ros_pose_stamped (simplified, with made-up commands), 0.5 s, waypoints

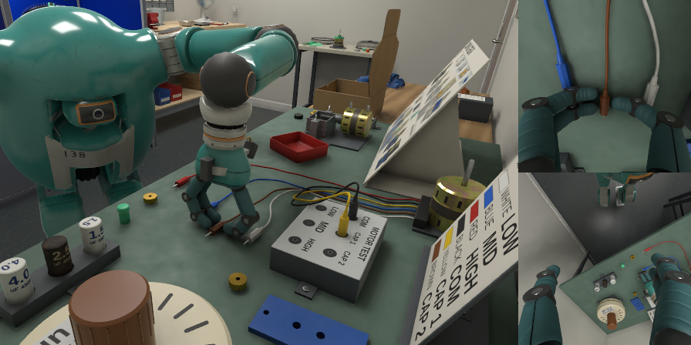R 355 -110 333, 0 0 -100, 0 100 0, 126, tips 0 -75 146, 12 74 147, -12 74 147. L 603 103 1, -1 -5 -100, 92 39 -2, 18, tips 0 18 129, 12 -17 130, -12 -17 130. Base. Camera 1033 -115 338, -75 50 -44, 53 84 5
right_pose: {position: {x: 0.3553, y: -0.1096, z: 0.3326}, orientation: {x: 0.000, y: -1.000, z: 0.000, w: 0.000}}
right_gripper: {position: 0.1261}
right_thumb: {thumb_x: 0.0000, thumb_y: -0.0749, thumb_z: 0.1456}
right_index: {index_x: 0.0115, index_y: 0.0736, index_z: 0.1467}
right_middle: {middle_x: -0.0115, middle_y: 0.0736, middle_z: 0.1467}
left_pose: {position: {x: 0.6034, y: 0.1026, z: 0.0011}, orientation: {x: 0.553, y: 0.833, z: -0.021, w: 0.010}}
left_gripper: {position: 0.0182}
left_thumb: {thumb_x: 0.0000, thumb_y: 0.0180, thumb_z: 0.1289}
left_index: {index_x: 0.0115, index_y: -0.0174, index_z: 0.1304}
left_middle: {middle_x: -0.0115, middle_y: -0.0173, middle_z: 0.1304}
base: {forward: 0.0000, left: 0.0000, turn_left: 0.000}

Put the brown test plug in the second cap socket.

right_pose: {position: {x: 0.3553, y: -0.1097, z: 0.3326}, orientation: {x: 0.000, y: -1.000, z: 0.000, w: 0.000}}
left_pose: {position: {x: 0.6022, y: 0.1055, z: -0.0018}, orientation: {x: 0.553, y: 0.833, z: -0.009, w: 0.017}}
left_gripper: {position: 0.0163}
left_thumb: {thumb_x: 0.0000, thumb_y: 0.0160, thumb_z: 0.1289}
left_index: {index_x: 0.0115, index_y: -0.0149, index_z: 0.1308}
left_middle: {middle_x: -0.0115, middle_y: -0.0147, middle_z: 0.1304}
